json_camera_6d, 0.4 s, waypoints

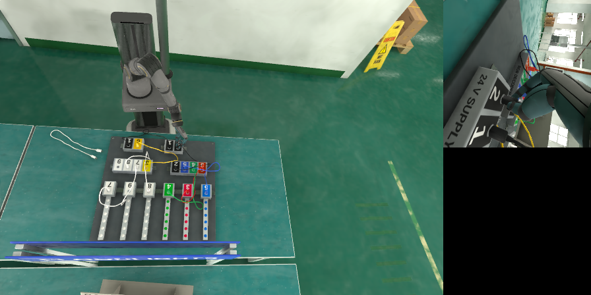R -254 -11 1458, -45 86 25, 87 49 -11, 0, tips 12 33 103, 13 52 105, 5 38 53. Base. Camera 1366, 15 -46 -88
{"arm": {"position": [-0.254, -0.011, 1.458], "rotation": [0.215, -0.167, 0.962, 0.867, 0.487, -0.109], "gripper": 0.000, "thumb": [0.012, 0.033, 0.103], "index": [0.013, 0.052, 0.105], "middle": [0.005, 0.038, 0.053]}, "base": [0.000, 0.000, 0.000]}

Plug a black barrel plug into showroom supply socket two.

{"arm": {"position": [-0.258, -0.006, 1.465], "rotation": [0.045, -0.246, 0.968, 0.960, 0.280, 0.027], "gripper": 0.000, "thumb": [0.017, 0.062, 0.086], "index": [0.021, 0.016, 0.083], "middle": [0.005, 0.037, 0.053]}, "base": [0.000, 0.000, 0.000]}
